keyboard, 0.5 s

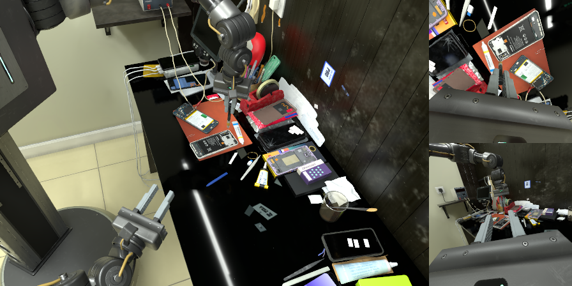R -101 685 438, 43 -11 90, 90 -5 -43, 34. L 79 759 820, 0 100 0, -96 0 28, 9. Camera 879, 3 75 66, 100 -4 0

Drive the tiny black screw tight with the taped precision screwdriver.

L> d2 r1 q60 x9
